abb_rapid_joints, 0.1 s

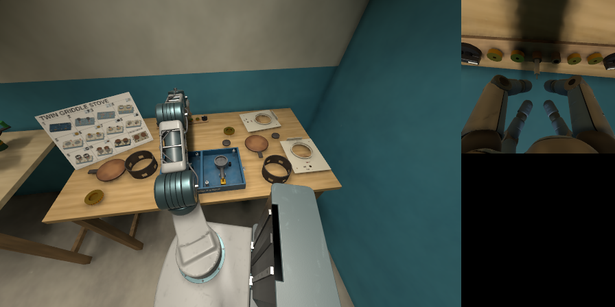R joints 57 15 57 56 -5 22 -48, 394 -794 100, 29 -64 -71, 85 -16 50, 38, tips 0 -28 157, 28 0 158, 0 28 158, -28 0 158. Torso joints 595. Base. Head -83 49. Camera -50 85 714, 9 -65 -75, -99 -13 0
MoveAbsJ [56.6,15.4,57.1,56.5,-5.2,22.0,-47.9], vmax, fine, tool0;
g_MoveTo 37.5;
Set_thumb [0.0,-28.5,157.4];
Set_index [28.2,0.0,157.6];
Set_middle [0.0,28.0,157.6];
Set_ring [-28.3,0.0,157.6];
Set_torso [594.8];
Set_base [0.0,0.0,0.0];
Set_head [-82.5,48.8];

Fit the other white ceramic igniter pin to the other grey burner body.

MoveAbsJ [56.7,15.5,57.7,56.5,-5.2,21.4,-48.0], vmax, fine, tool0;
g_MoveTo 37.8;
Set_thumb [0.0,-28.7,157.4];
Set_middle [0.0,28.5,157.9];
Set_ring [-28.7,0.0,157.8];
